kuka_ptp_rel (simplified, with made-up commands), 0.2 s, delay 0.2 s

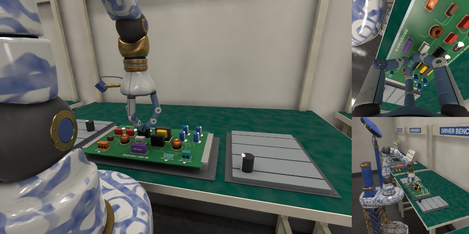R joints -35 -1 -14 134 1 47 -2, 333 105 111, 0 2 -100, 93 37 1, 15, tips 0 -12 143, 17 5 145, -16 5 145. Torso joints 478. Base. Camera 10 -267 299, 75 58 -33, 60 -80 -4

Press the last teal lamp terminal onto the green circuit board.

PTP_REL {A1 2.62, A2 2.93, A3 -2.13, A4 1.36, A5 1.75, A6 -4.07, A7 -6.09}
GRIP(0.5)
